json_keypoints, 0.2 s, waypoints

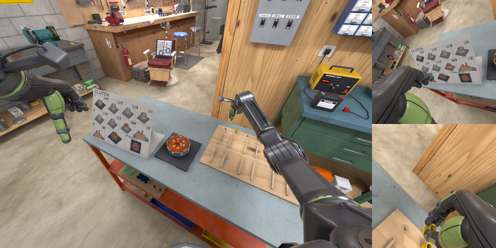R 672 -431 120, 0 -1 -100, 88 -47 0, 8, tips 16 35 125, 24 54 125, 6 61 126, -9 41 58, -21 41 53. L 424 192 427, 0 0 -100, -100 0 0, 96, tips 15 12 123, 21 -106 124, 4 -106 125, -13 -107 122, -28 -104 102. Base. Camera 105 -19 657, 72 -16 -67, -22 -97 0
{"right": {"points": [672.5, -430.3, 240.3, 660.2, -424.6, 120.2, 684.5, -437.6, 120.3], "thumb": [15.8, 35.0, 124.6], "index": [23.7, 54.0, 124.7], "middle": [6.0, 61.1, 126.4], "ring": [-9.5, 40.9, 57.8], "little": [-21.3, 40.8, 52.6]}, "left": {"points": [424.6, 192.8, 546.8, 366.1, 192.4, 427.0, 482.1, 192.3, 426.5], "thumb": [15.0, 12.0, 123.1], "index": [21.1, -105.6, 124.2], "middle": [4.0, -106.2, 125.3], "ring": [-12.6, -106.9, 121.5], "little": [-28.2, -104.4, 102.2]}, "base": [0.0, 0.0, 0.000]}

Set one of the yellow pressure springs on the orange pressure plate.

{"right": {"points": [664.8, -389.9, 257.8, 656.0, -385.2, 137.8, 672.9, -396.0, 137.8], "thumb": [14.8, 46.0, 121.6], "index": [23.2, 51.8, 123.9], "middle": [5.9, 52.0, 122.4], "ring": [-10.4, 41.9, 55.8], "little": [-21.4, 41.8, 50.6]}, "left": {"points": [424.5, 192.9, 546.6, 366.1, 192.3, 426.8, 482.1, 192.3, 426.4]}, "base": [0.0, -0.1, 0.000]}
